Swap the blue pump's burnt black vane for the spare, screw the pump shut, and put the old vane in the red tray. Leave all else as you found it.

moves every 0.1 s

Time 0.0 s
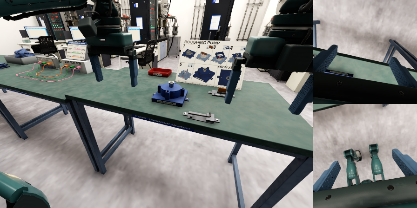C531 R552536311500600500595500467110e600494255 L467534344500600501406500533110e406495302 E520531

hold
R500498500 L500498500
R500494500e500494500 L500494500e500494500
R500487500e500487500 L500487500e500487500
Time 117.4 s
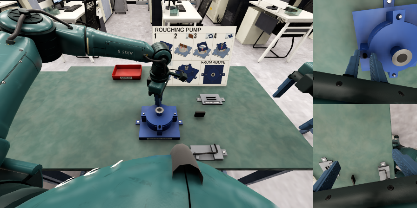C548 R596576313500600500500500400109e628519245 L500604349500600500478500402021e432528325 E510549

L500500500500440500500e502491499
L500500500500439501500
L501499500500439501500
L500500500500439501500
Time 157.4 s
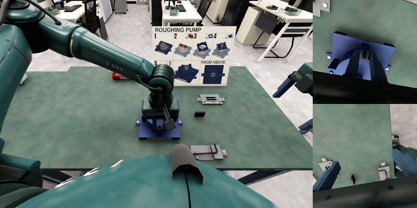C548 R596576313500600500500500400109e628519245 L500604317500600500401500488021e431521324 E510549

L500500500500440500500e501495499
L500500500500438500500
L500500500500439501500
L500500500500438501500
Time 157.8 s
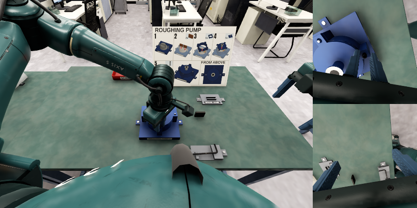C548 R596576313500600500500500400109e628519245 L500604317500600500446499416021e432520324 E510549

L500500500500439501500e502494499
L500500500501439501500
L500500500501439501500
L500500500500439501500e503492498
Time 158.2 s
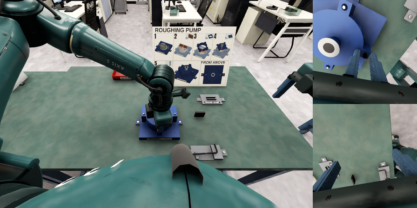C548 R596576313500600500500500400109e628519245 L500604317500600500530500405021e433518324 E510549

L500500500500439500500
L500499500501439500500
L500500499500439501500
L500500500500439501500
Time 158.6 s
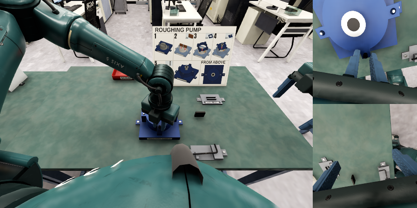C548 R596576313500600500500500400109e628519245 L500604317500600500592500462021e434515323 E510549

L500500500500439501500e505492498
L500500500500439501500
L500500500500439501500
L500500500500438501500
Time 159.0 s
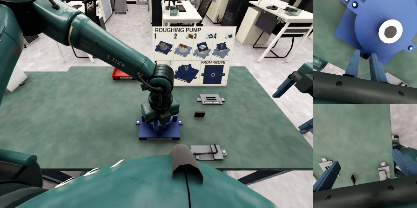C548 R596576313500600500500500400109e628519245 L500604317500600500593500536021e436512322 E510549

L500500500500439501500e506489496
L500500500500442501478
L500499500501462501500
L500500500500484500500
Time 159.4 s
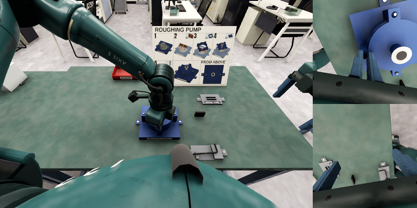C548 R596576313500600500500500400109e628519245 L500604317500600500543500590009e438508321 E510549

L500500500500496500500
hold
hold
L500500500500525500500
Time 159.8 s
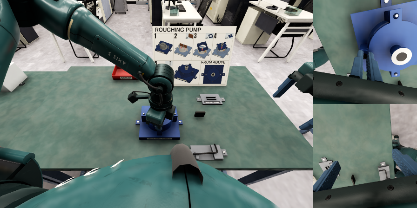C548 R596576313500600500500500400109e628519245 L500604317500600500542500591009e438507320 E510549

L500500500500550499500
L500500500499562499500
L500500499499562499500e495508503
L500500499500561499500
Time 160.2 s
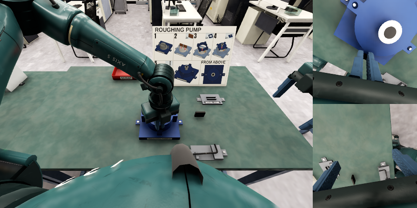C548 R596576313500600500501500400109e628519245 L501604317500600500596500527009e436512322 E510549

L499500499500562499500
L499500499500562499500
L499500499500562499500
L499500499500562500500e498504501
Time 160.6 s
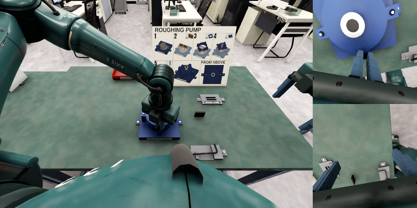C548 R596576313500600500500500400109e628519245 L501604317500600500582500443009e433515323 E510549

L499500499499562500500
L499500499499563500500
L499500499500561499500
L498500500500562499500e496505501
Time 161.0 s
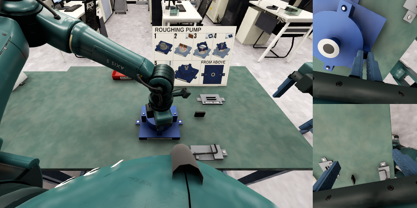C548 R596576313500600500500500400109e628519245 L501604317501600500507500400009e433518323 E510549

L498500500499563500500
L498500500500562500500
L498500500500562500500e497504501
L499500500500561500500
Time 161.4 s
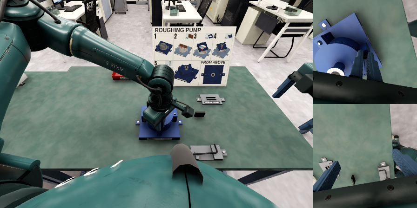C548 R596576313500600500500500400109e628519245 L501604317500600500427500432009e431520324 E510549

L499500500500561500500e500501500
L499500500500562499500
L499500501500562499500
L499500501500562500500
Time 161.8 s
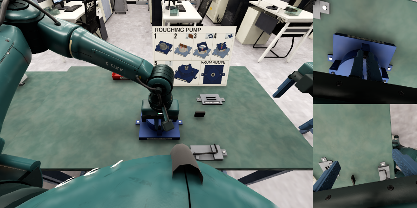C548 R596576313500600500500500400109e628519245 L500604317501600500401501513009e431522324 E510549

L499500501500562500500e500501500
L499500501500562500500
L500500500500562499500
L500500500500562499500
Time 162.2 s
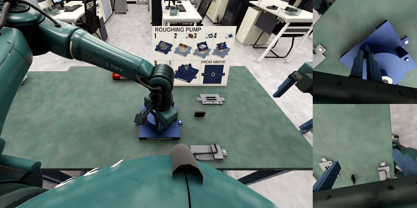C548 R596576313500600500500500400109e628519245 L500604317500600500438500579009e430523324 E510549

L500500500500558499500e501500500
L500500500500538500500
L500500500500515500500
hold
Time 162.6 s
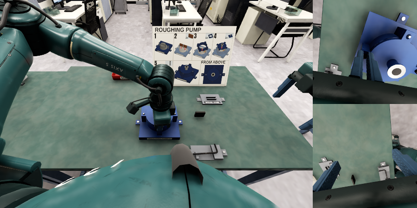C548 R596576313500600500500500400109e628519245 L500604317500600500490500599009e430523324 E510549

hold
L500500500500497500513
L500500500500491500500
L500500500500471500500
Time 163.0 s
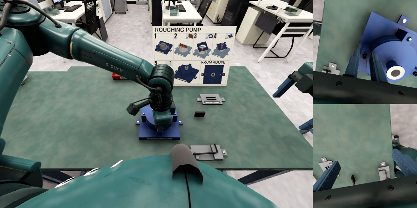C548 R596576313500600500501500400109e628519245 L500604317500600500480500598022e430523324 E510549

L500500500500452501500
L500500500500441501500
L500500500500439501500
L500500500500439501500e502494499
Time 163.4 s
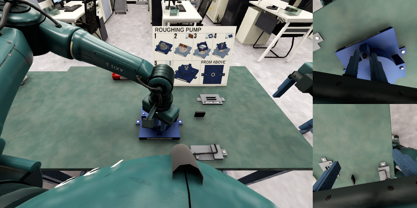C548 R596576313500600500500500400109e628519245 L500604317500600500414500552022e430523324 E510549

L500500500500439501500
L500500500500438501500
L500500500500439501500
L500500500501438501500
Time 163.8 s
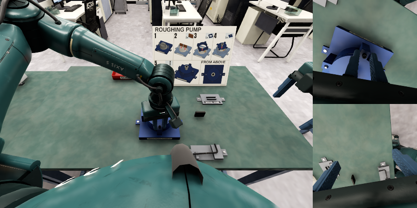C548 R596575313500600500500500400109e628519245 L500604317500600499406499467022e431521324 E510549

L500500500501438501500e503493499
L500500500501439500500
L500499500500439500500
L500500500500439500500
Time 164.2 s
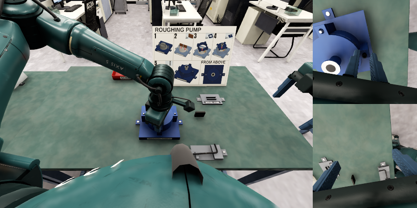C548 R596576313500600500500500400109e628519245 L500604317500600500465500406022e432519324 E510549

L500500500500439501500e503494499
L500500500500439501500
L500499500500439501500
L500500500500439501500
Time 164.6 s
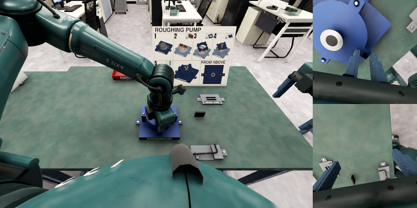C548 R596576313500600500500500400109e628519245 L500604317500600500550500414022e433517323 E510549

L500500500500439501500e504492498
L500500500501440501500
L500500500501439501500
L500500500500439501500
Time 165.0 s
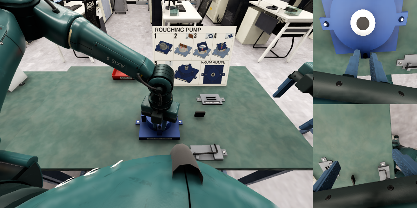C548 R596576313500600500500500400109e628519245 L500604317500600500598500482022e434514323 E510549

L500500500500439501500
L500500500500438501500e506489497
L500500500500438501500
L500500500500439501500
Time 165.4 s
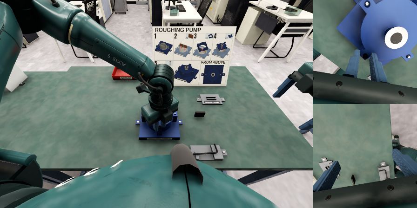C548 R596576313500600500500500400109e628519245 L500604317500600500583500555022e436511322 E510549

L500500500501442501478
L500499500501462500500
L500500500500484500500
hold
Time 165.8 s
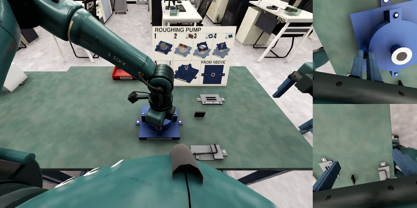C548 R596576313500600500500500400109e628519245 L500604317500600500540500592009e438508321 E510549

hold
L499500500500500500500
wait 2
L499500500500525500500
L500500500500549500500
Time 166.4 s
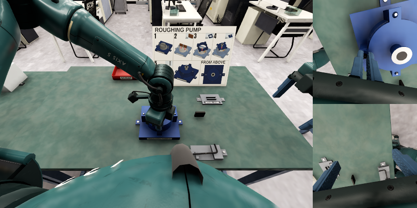C548 R596576313500600500500500400109e628519245 L500604317500600500550500587009e437509321 E510549

L499500500500562499500
L499500500500562499500e495507502
L499500500500562499500
L499500499500562500500
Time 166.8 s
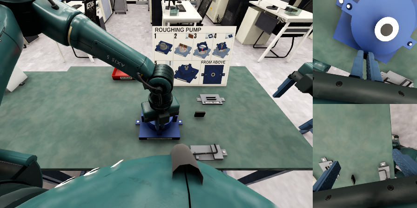C548 R596576313500600500500500400109e628519245 L500604317500600500599500516009e435512322 E510549

L499500499500562500500
L499500499500563500500
L499500499499562500500e497506502
L499500500499562499500
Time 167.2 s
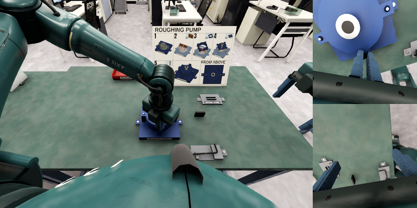C548 R596576313500600500500500400109e628519245 L501604317500600500575500434008e433516323 E510549

L499500500499562499500
L499500500500562499500e496506501
L499500500500562500500
L499500500500562500500e499504501
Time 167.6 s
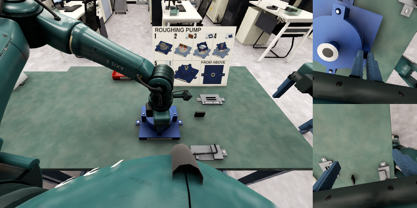C548 R596576313500600500500500400109e628519245 L501604317500600500495500400008e432519324 E510549

L499500500500561499500
L499500500500563499500
L499500500500563500500e499502500
L499500500500562500500
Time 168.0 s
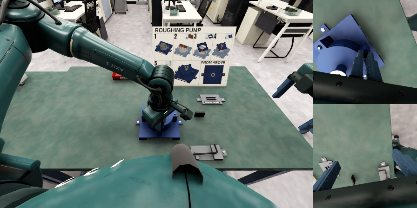C548 R596576313500600500500500400109e628519245 L501604317500600500420500440008e431521324 E510549

L499500500500562500500
L499500500499562499500e497505501
L499500500499562499500
L499500500500562499500
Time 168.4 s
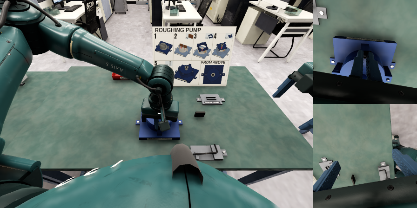C548 R596576313500600500500500400109e628519245 L500604317500600499403501524008e430523324 E510549

L499500500500562500500e501500500
L499500500500562500500
L499500500500561500500
L500500500500558499500
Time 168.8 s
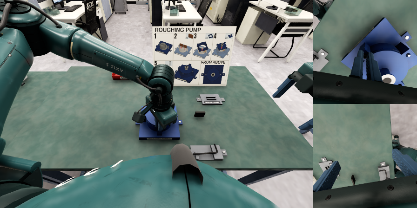C548 R596576313500600500500500400109e628519245 L500604317500600500457500590008e430524324 E510549

L500500500500537499500
L500500500500515500500
hold
hold
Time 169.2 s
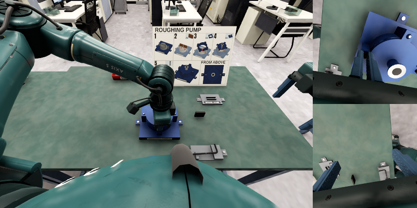C548 R596576313500600500500500400109e628519245 L500604317500600500490500599008e430525325 E510549

L500500500500497500513
L500500500500491500500
L500500500500471500500e502494499
L500500500500452500500
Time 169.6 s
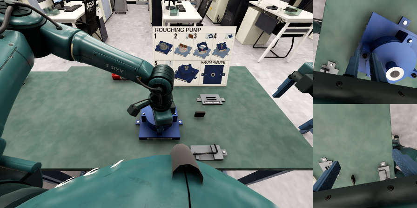C548 R596576313500600500500500400109e628519245 L500604317500600500480500598021e430524324 E510549

L500500500500442501500
L500500500500439501500
L500500500500438501500
L500500500500439501500e502494499
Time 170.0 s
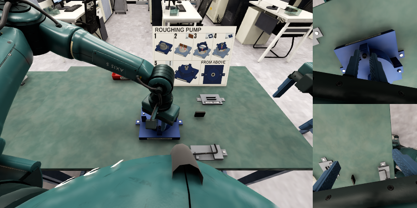C548 R596576313500600500500500400109e628519245 L500604317500600500409500542021e431523324 E510549

L500500500500438501500
L500500500501438501500
L500500500501439500500
L500500500500439500500
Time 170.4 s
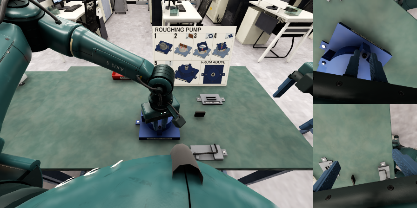C548 R596576313500600500500500400109e628519245 L500604317500600500410500457021e431521324 E510549

L500500500500439501500e501496500
L500500500500439501500
L500500500500439501500e503493499
L500500500500438501500
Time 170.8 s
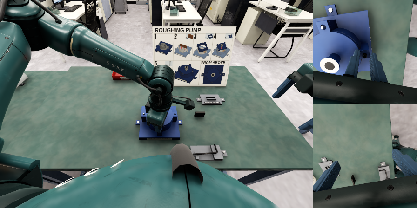C548 R596576313500600500500500400109e628519245 L500605317500600500475500403021e432519324 E510549

L500499500501438501500
L500500500501439501500
L500500500500439500500e502493498
L500500500500439500500
